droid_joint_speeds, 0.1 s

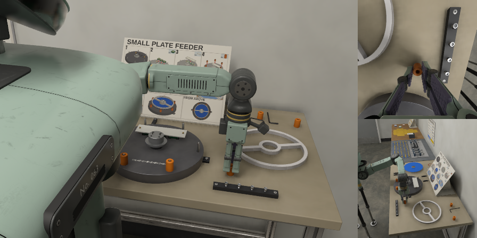R joints -10 107 86 98 73 91 1, 611 -334 38, 0 1 -100, -100 0 0, 20. Torso joints 603. Base. Camera -221 -300 589, 88 13 -45, 17 -98 4

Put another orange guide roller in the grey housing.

[-0.02, 0.01, -0.04, -0.03, -0.05, 0.03, 0.04, 0.88, 0.000, 0.000, 0.000, 0.00]
